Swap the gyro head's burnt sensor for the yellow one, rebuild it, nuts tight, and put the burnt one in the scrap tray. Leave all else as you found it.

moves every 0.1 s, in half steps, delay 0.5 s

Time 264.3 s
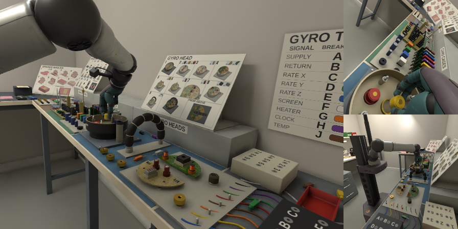C513 R437549445500600500432500574018t515530624i524562625m506563625r490543556l478542551e455483340

R500510494
R500514494
R500514494
R498514496
R498514496
R498514496
R498512496
R498512496
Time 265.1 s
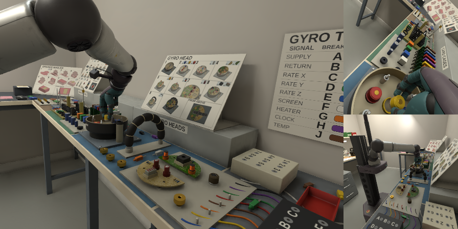C513 R438550444500600500432500574018t515530624i524562625m506563625r490543556l478542551e455483339

R498512498
R500512498
R500512498t501520493i499491497m500488494
R500512498t502523492i498490496m500486493
R500512498t502525491i498488496m499484493
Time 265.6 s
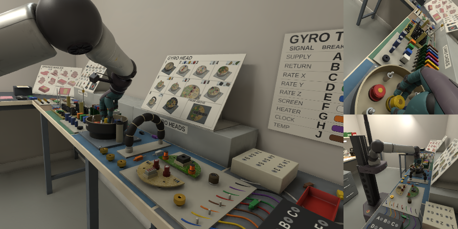C513 R438554443500600500432500574018t515530624i524562625m506563625r490543556l478542551e456485339

Rt502526491m499484493
hold
hold
R500504498
R500498498
